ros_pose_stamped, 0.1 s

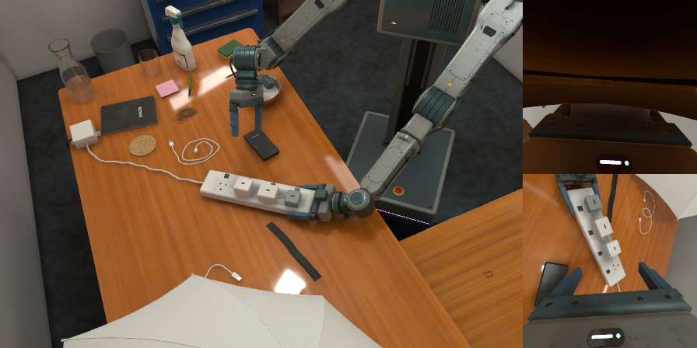R 630 -412 212, 56 15 -81, 82 -25 52, 105. L 715 -228 26, 7 -95 -31, 100 7 2, 94. Camera 1492 95 1282, -53 -30 -79, -38 92 -9
right_pose: {position: {x: 0.6298, y: -0.4120, z: 0.2120}, orientation: {x: 0.738, y: 0.601, z: 0.280, w: 0.124}}
right_gripper: {position: 0.1047}
left_pose: {position: {x: 0.7149, y: -0.2278, z: 0.0264}, orientation: {x: 0.555, y: 0.590, z: -0.394, w: 0.434}}
left_gripper: {position: 0.0939}

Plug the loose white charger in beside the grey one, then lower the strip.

right_pose: {position: {x: 0.6298, y: -0.4122, z: 0.2119}, orientation: {x: 0.738, y: 0.601, z: 0.280, w: 0.124}}
left_pose: {position: {x: 0.7136, y: -0.2276, z: 0.0232}, orientation: {x: 0.561, y: 0.599, z: -0.390, w: 0.418}}
left_gripper: {position: 0.0833}
